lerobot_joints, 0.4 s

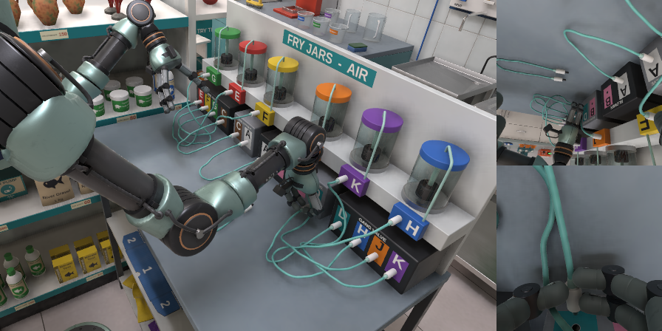R joints 29 13 75 11 -93 -85, 606 -341 887, 19 -3 -98, 15 99 0, 5, tips 0 -17 131, 12 3 132, -12 7 133. L joints 32 -8 95 37 -113 -149, 558 38 1069, 9 -66 -75, 99 14 0, 126, tips 0 75 146, 12 -74 146, -12 -74 147. Torso joints 779. Base. Camera -28 -668 1516, 63 51 -59, 67 -74 7
{"right_j1.pos": 28.8, "right_j2.pos": 13.0, "right_j3.pos": 75.2, "right_j4.pos": 10.7, "right_j5.pos": -93.2, "right_j6.pos": -85.0, "right_grip.pos": 4, "right_thumb_x.pos": 0.0, "right_thumb_y.pos": -16.9, "right_thumb_z.pos": 131.1, "right_index_x.pos": 11.5, "right_index_y.pos": 3.2, "right_index_z.pos": 132.1, "right_middle_x.pos": -11.5, "right_middle_y.pos": 6.7, "right_middle_z.pos": 132.9, "left_j1.pos": 32.4, "left_j2.pos": -8.1, "left_j3.pos": 95.3, "left_j4.pos": 37.1, "left_j5.pos": -113.0, "left_j6.pos": -148.8, "left_grip.pos": 100, "left_thumb_x.pos": 0.0, "left_thumb_y.pos": 75.3, "left_thumb_z.pos": 145.5, "left_index_x.pos": 11.5, "left_index_y.pos": -73.8, "left_index_z.pos": 146.5, "left_middle_x.pos": -11.5, "left_middle_y.pos": -73.7, "left_middle_z.pos": 146.9, "t1.pos": 779.4, "forward.pos": 0.0, "left.pos": 0.0, "turn_left.pos": 0.0}

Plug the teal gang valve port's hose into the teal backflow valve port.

{"right_j1.pos": 29.9, "right_j2.pos": 12.9, "right_j3.pos": 73.4, "right_j4.pos": 10.4, "right_j5.pos": -92.7, "right_j6.pos": -84.4, "right_grip.pos": 0, "right_thumb_x.pos": 0.0, "right_thumb_y.pos": 3.3, "right_thumb_z.pos": 117.0, "right_index_x.pos": 11.5, "right_index_y.pos": -12.6, "right_index_z.pos": 120.5, "right_middle_x.pos": -11.5, "right_middle_y.pos": -12.2, "right_middle_z.pos": 120.5, "left_j1.pos": 32.4, "left_j2.pos": -8.1, "left_j3.pos": 95.2, "left_j4.pos": 37.1, "left_j5.pos": -113.0, "left_j6.pos": -148.8, "left_grip.pos": 100, "left_thumb_x.pos": 0.0, "left_thumb_y.pos": 75.6, "left_thumb_z.pos": 145.8, "left_index_x.pos": 11.5, "left_index_y.pos": -74.4, "left_index_z.pos": 146.8, "left_middle_x.pos": -11.5, "left_middle_y.pos": -74.0, "left_middle_z.pos": 146.8, "t1.pos": 779.4, "forward.pos": 0.0, "left.pos": 0.0, "turn_left.pos": 0.0}
